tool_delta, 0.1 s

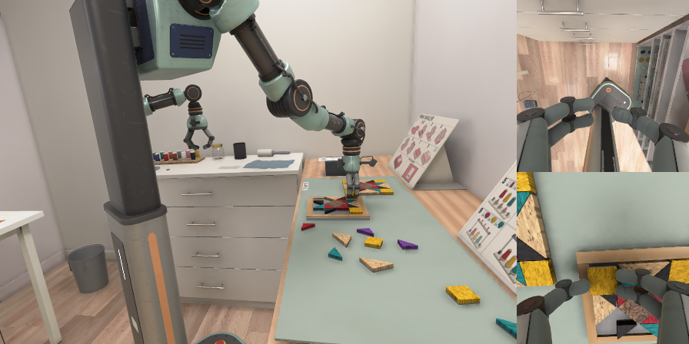R 305 352 996, -1 100 0, -20 0 -98, 31, tips 0 -25 130, 12 24 131, -12 24 131. L -263 180 1240, 1 100 0, 97 -1 -23, 22, tips 0 20 130, 12 -19 131, -12 -19 130. Base. Camera 390, -2 24 97, 100 8 0

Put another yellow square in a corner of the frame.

R501499505500500500485t500506497i500495498m500495498 L500500500500500500501i500500500m500500500 B500500500
